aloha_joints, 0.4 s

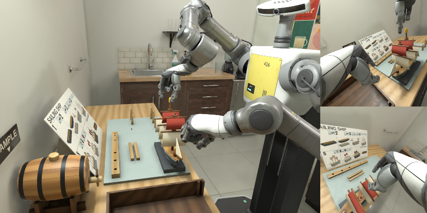R joints 125 18 -103 82 -85 92 -38, 571 84 300, 19 3 -98, 54 -84 7, 23, tips 14 23 135, 16 78 136, 7 47 80, -11 44 71. L joints 5 60 5 135 73 -59 25, 529 304 222, 14 -44 -89, -88 36 -32, 20, tips 14 -26 134, 16 -76 136, 7 -47 80, -11 -43 71. Torso joints 753. Base. Camera 721 843 536, -15 -93 -34, -99 15 2
[0.090, 1.054, 0.090, 2.361, 1.278, -1.028, 0.429, 0.19, 0.014, -0.026, 0.134, 0.016, -0.076, 0.136, 0.007, -0.047, 0.080, -0.011, -0.043, 0.071, 2.183, 0.314, -1.797, 1.432, -1.477, 1.599, -0.670, 0.22, 0.014, 0.023, 0.135, 0.016, 0.078, 0.136, 0.007, 0.047, 0.080, -0.011, 0.044, 0.071, 0.753, 0.000, 0.000, 0.000]

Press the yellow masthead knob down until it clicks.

[0.066, 1.055, 0.114, 2.343, 1.312, -1.013, 0.397, 0.19, 0.014, -0.026, 0.134, 0.016, -0.076, 0.136, 0.007, -0.047, 0.080, -0.011, -0.043, 0.071, 2.159, 0.273, -1.805, 1.432, -1.486, 1.588, -0.620, 0.22, 0.014, 0.023, 0.135, 0.016, 0.078, 0.136, 0.007, 0.047, 0.080, -0.011, 0.044, 0.071, 0.753, 0.000, 0.000, 0.000]
